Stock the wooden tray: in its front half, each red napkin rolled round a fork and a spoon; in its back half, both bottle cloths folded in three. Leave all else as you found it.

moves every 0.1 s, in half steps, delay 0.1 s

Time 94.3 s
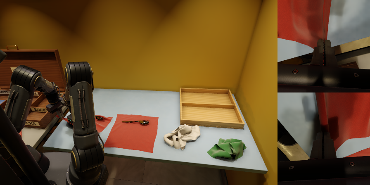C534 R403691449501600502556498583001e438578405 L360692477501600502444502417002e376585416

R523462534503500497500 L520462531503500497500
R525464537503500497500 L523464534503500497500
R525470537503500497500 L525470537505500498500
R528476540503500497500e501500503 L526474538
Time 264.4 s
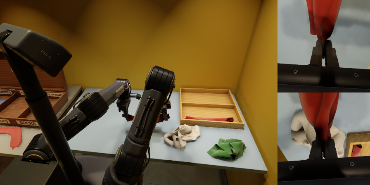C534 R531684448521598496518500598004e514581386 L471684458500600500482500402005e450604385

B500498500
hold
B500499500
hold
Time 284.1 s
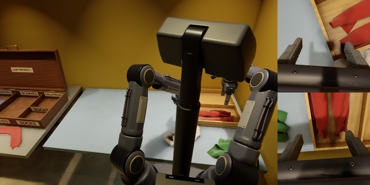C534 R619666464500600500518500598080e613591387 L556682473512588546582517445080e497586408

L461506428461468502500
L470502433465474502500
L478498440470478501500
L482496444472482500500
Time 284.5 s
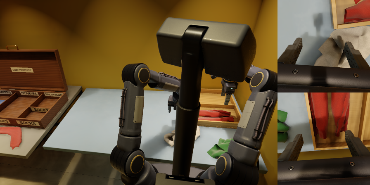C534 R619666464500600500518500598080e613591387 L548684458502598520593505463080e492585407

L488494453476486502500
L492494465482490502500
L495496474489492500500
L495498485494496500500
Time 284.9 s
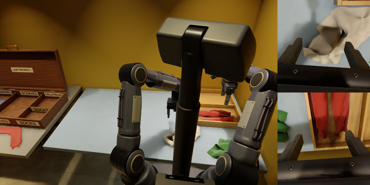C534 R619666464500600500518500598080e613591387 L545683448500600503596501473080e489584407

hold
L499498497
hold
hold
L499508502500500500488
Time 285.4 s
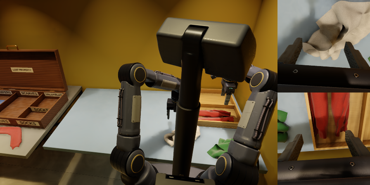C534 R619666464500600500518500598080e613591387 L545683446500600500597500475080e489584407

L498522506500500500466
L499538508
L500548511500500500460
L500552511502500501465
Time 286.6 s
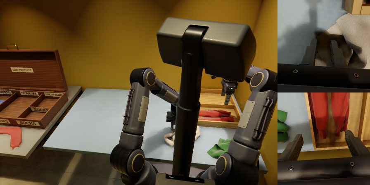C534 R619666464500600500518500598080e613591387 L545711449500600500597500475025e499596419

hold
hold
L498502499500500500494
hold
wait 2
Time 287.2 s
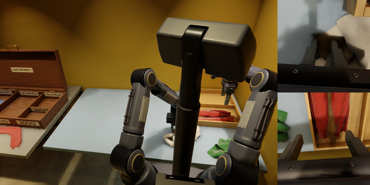C534 R619666464500600500518500598080e613591387 L545712449500600500597500475025e500597419

hold
hold
L497502497500500500497
hold
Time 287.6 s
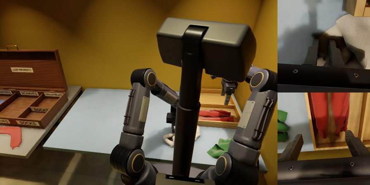C534 R619666464500600500518500598080e613591387 L545712450500600500597500475016e500597419

hold
L499502497500500500495
hold
L496502499499500502497
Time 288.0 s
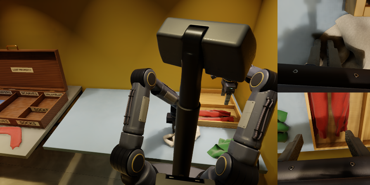C534 R619666464500600500518500598080e613591387 L545712449501600500597499475011e500597419

hold
L499502497500500500503
hold
L498502499500500500497
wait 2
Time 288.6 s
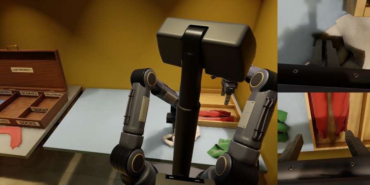C534 R619666464500600500518500598080e613591387 L545712450500600500597500475007e500597420

L497502497502500501497
L497502497502500501507
L497502497500500500500
hold
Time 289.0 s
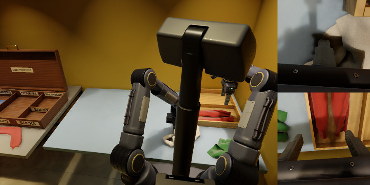C534 R619666464500600500518500598080e613591387 L545712450500600501597500475003e500597419

hold
L499502497500500500495
hold
hold
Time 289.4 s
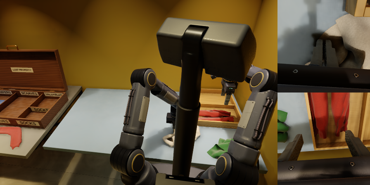C534 R619666464500600500518500598080e613591387 L545712450500600500597500475002e500597419

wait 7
L498498499
L498492499500500500510
L499486502500500500506
L500480504500500500526
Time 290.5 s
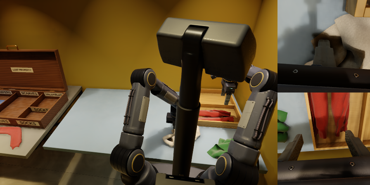C534 R619666464500600500518500598080e613591387 L545711450500600500597500475000e499596419

L500476504
L499478504500500500533
L499482502
L497488501
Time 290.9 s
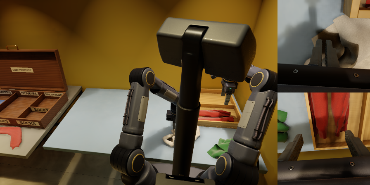C534 R619666464500600500518500598080e613591387 L545707451500600500597500475013e498595418

hold
hold
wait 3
L503502499
L506506500500498500497
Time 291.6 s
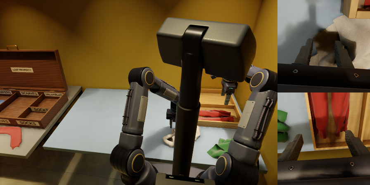C534 R619666464500600500518500598080e613591387 L545706451500600500597500475040e498594418

L509510504500496500500
L509516504500494500500
L506520500
L501522498
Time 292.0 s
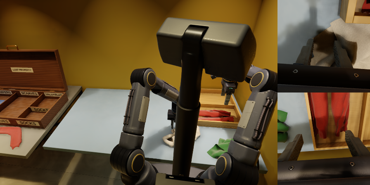C534 R619666464500600500518500598080e613591387 L547709452500600500598500478037e500596419

L498516499
L498512499
hold
hold
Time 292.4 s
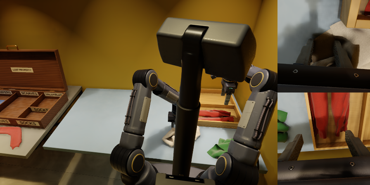C534 R619666464500600500518500598080e613591387 L548712452500600500598500478037e502598420

hold
L498504499500500500496
hold
hold
hold
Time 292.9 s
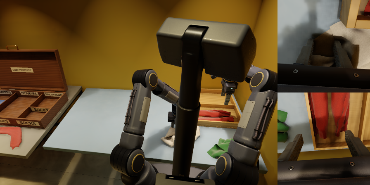C534 R619666464500600500518500598080e613591387 L548712452501600500598499478037e501598420

hold
hold
L497504497499500502496
hold
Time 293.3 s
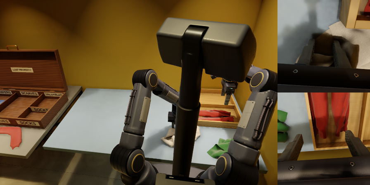C534 R619666464500600500518500598080e613591387 L548712452501600500598499478030e501598420

hold
L496504499500500500495
hold
hold
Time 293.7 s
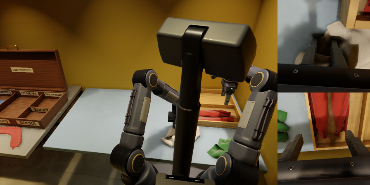C534 R619666464500600500518500598080e613591387 L548712452501600500598499478025e502598420

L497504497501500503497
L497504497501500503497
hold
L495504496500500500495
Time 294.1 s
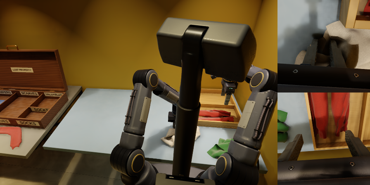C534 R619666464500600500518500598080e613591387 L548712452500600501598500478022e502598420

hold
hold
hold
hold
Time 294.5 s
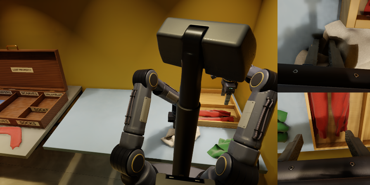C534 R619666464500600500518500598080e613591387 L548712452501600501598500478017e502598420

hold
L496504499499500502497
hold
hold
L496504499500500500496
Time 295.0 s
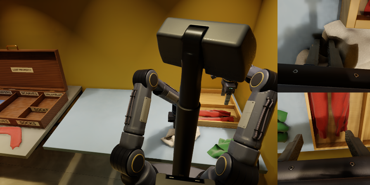C534 R619666464500600500518500598080e613591387 L548712452500600501598500478014e502598420

hold
hold
L497504497499500502497
hold
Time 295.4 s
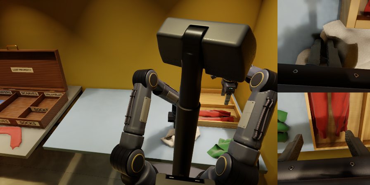C534 R619666464500600500518500598080e613591387 L548712452501600501598499478011e502598420

L497504497499500502503
L496504499499500502497
hold
L497504497500500500497
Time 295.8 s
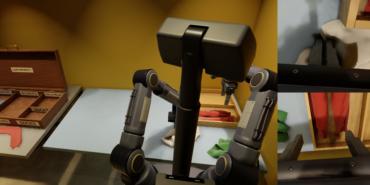C534 R619666464500600500518500598080e613591387 L548712452500600501598500479007e502598420

hold
hold
L497504497499500502505
L497504497497500501495
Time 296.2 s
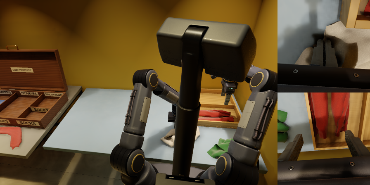C534 R619666464500600500518500598080e613591387 L548712452500600501598500479002e502598420

hold
L497504497500500500500
hold
hold
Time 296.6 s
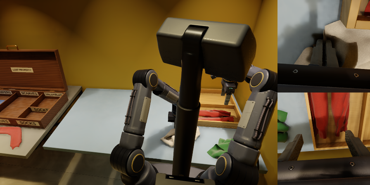C534 R619666464500600500518500598080e613591387 L548712452500600500598500479004e502598420

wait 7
R499496497 L497500497
R499486497e499488502 L497490497e503492503
R498470499e499472504 L498474499e503476503
R498456499e499462504 L498458499e501462503
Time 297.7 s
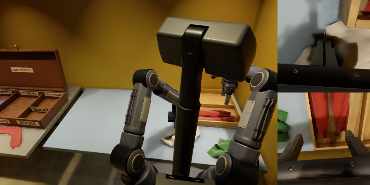C534 R619665464500600500518500598080e612590387 L548712452500600500598500479002e502597420

R497448497e499460502 L499448497e498456499
R497450497e499460502 L499450497e496458499
R499454497e500462504 L499456497e499460502
R498458499e500462504 L498460499e501462503
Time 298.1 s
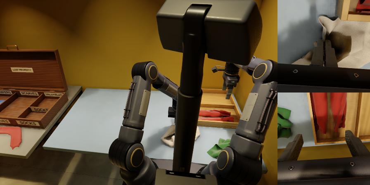C534 R619655464500600500518500598080e612581387 L548701452500600500598500479002e501588420

R498460499e500462504 L498460499e501462503
R499460497e500460504 L498458499e501460503
R499460497e500460504 L498458499e501462503
R499464497e500462504 L499464497e504464506
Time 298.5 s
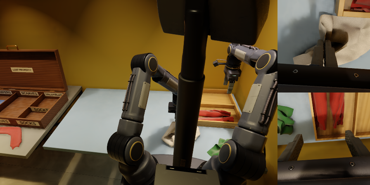C534 R619645464500600500518500598080e612570387 L548691452500600500598500479002e502577420

R497478497e500474504 L499480497e504478506
Le503494503
hold
R498498499
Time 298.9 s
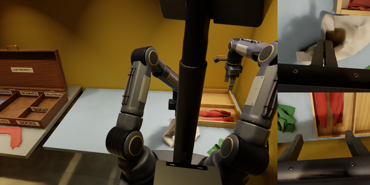C534 R619641464500600500518500598080e612566387 L548688452500600500598500479002e502574420

hold
hold
L496486499500504500500
L493472497500506500500
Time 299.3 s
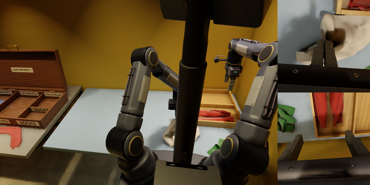C534 R619642464500600500518500598080e612566387 L548688452500600500598500479002e502574420

L489454496500508500500
L489442496500510500500
L488438493500512500500
L488438493500514500500
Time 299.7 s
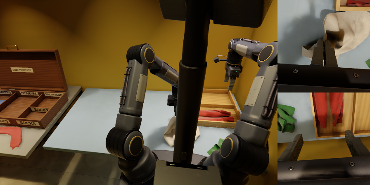C534 R619641464500600500518500598080e612566387 L546679452500600500596500473002e498569417

L486436497498514499500
L486436497498514499500
L484438496500514500500
L484436496499516502500
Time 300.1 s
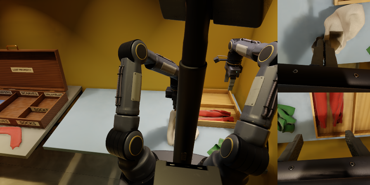C534 R619641464500600500518500598080e612566387 L544665451501600500593499463002e490563412

L484438496500516500500
L484438498502516501500
L484438498503516499500
L485438499503516497500
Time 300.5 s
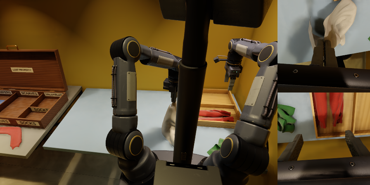C534 R619641464500600500518500598080e612566387 L540652451500600500588500452002e484559407

L484438498505516498500
L482436497506518496500
L482438497506518496500
L481438499508518495500
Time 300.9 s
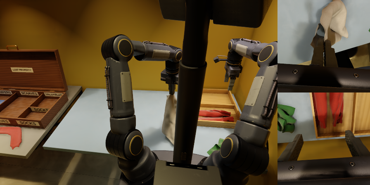C534 R619641464500600500518500598080e612566387 L537638451503600504581500441002e477555401

L483438500509518493500
L481438499507518492500
L480438501507520492500
L481438499509520493500
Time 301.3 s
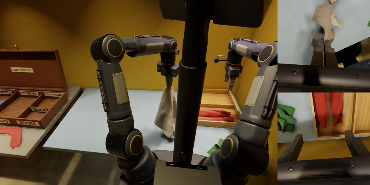C534 R619641464500600500518500598080e612566387 L533623451510599509571499429002e468552393

L481438499510520491500
L481442499509520488500
L483452500508516490500
L487466500505510493500
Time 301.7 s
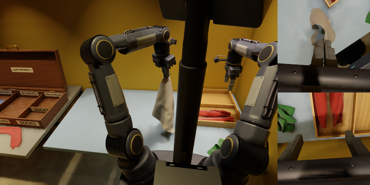C534 R619641464500600500518500598080e612566387 L529612451518597513561500421002e463550388

L494482500
L498494499500502500500
hold
L499500497
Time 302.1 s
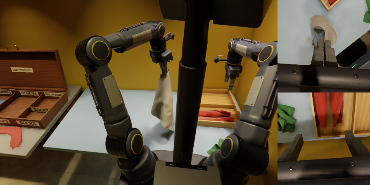C534 R619641464500600500518500598080e612566387 L528607452521597514557500418002e461550386

hold
hold
hold
hold
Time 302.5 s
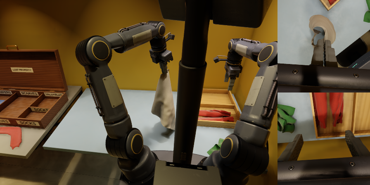C534 R619641464500600500518500598080e612566387 L528608452521597514557500418002e461550386

hold
hold
hold
hold
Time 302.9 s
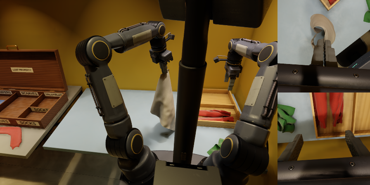C534 R619641464500600500518500598080e612566387 L528608452521597514557500418002e461550386

hold
hold
hold
hold
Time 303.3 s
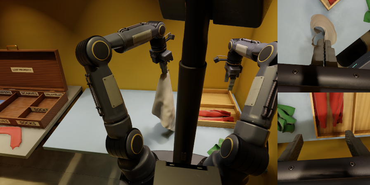C534 R619641464500600500518500598080e612566387 L528608452521597514557500418002e461550386

hold
hold
hold
hold
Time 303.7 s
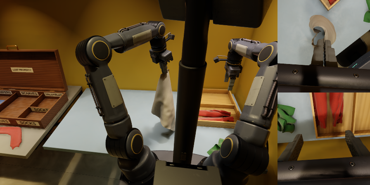C534 R619641464500600500518500598080e612566387 L528608452521597514557500418002e461550386

hold
hold
hold
hold
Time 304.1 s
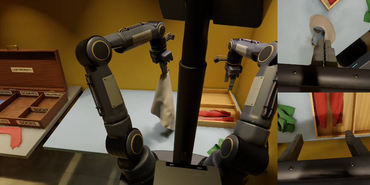C534 R619641464500600500518500598080e612566387 L528608452521597514557500418002e461550386

hold
hold
hold
hold
